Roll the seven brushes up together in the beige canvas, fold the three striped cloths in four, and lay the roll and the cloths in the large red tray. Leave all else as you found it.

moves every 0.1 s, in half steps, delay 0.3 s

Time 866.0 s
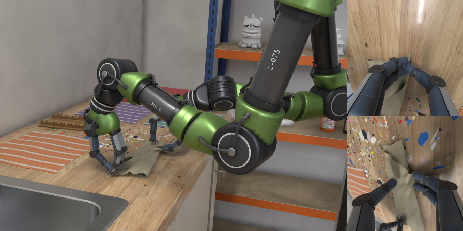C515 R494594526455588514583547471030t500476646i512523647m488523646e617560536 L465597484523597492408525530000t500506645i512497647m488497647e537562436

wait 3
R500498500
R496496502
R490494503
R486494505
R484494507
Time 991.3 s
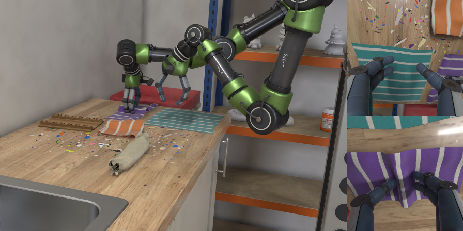C515 R464599632500600499470499405030t500475645i512523646m488522646e545537626 L501577590495600501405495530042t500530646i512471647m488471647e574575541

Rt500503500i500496500m500495500
Rt500503500i500496500m500495500
Ri500496500
Rt500503501i500496500m500495500
Rt500503501i500496500m500496500
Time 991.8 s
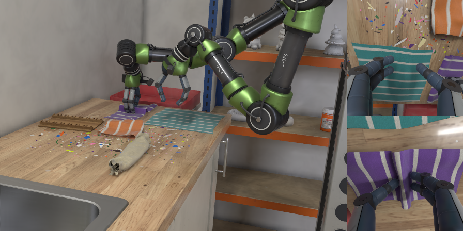C515 R464599632500600499470499405020t500480645i512517646m488516646e545537626 L501577590495600501405495530042t500530646i512471647m488471647e574575541

Rt500503500i500496500m500496500
Rt500504500i500496500m500495500
Rt500505500i500496500m500495500
Ri500495500m500495500
Rt500499500i500495500m500494500
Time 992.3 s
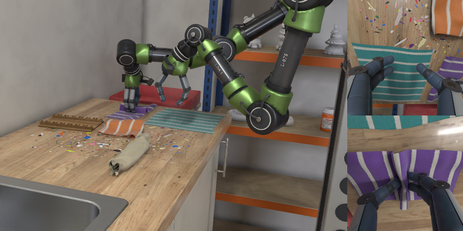C515 R464599632500600499470499405011t500483645i512512646m488511647e545537626 L501577590495600501405495530042t500530646i512471647m488471647e574575541

Rt500499500i500494500m500494500
Ri500493499m500493499
Ri500493499m500494499
Ri500492499
Rt500503499i500496498m500496498
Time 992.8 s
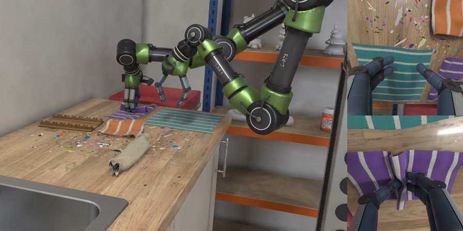C515 R464598632499600499470499405006t500484646i512509648m488506648e545536626 L501577590495600501405495530042t500530646i512471647m488471647e574575541

Rt500507498i500494497m500494497
Rt500508497i500494496m500494497
Ri500493497
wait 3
R504502502t500509497i500491496m500493497
R504500502
R504496502i500490496
R504492500t500509497
R504486500502498502500
R504480500
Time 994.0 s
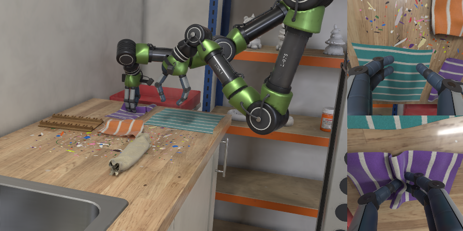C515 R464598632500600499470499405002t500485645i512507647m488501646e545537626 L501577590495600501405495530042t500530646i512471647m488471647e574575541

R504474500502496504500i500495498
R502470502502496506500
R500468502502496506500
R498464502502496506500
R498458502504494506500
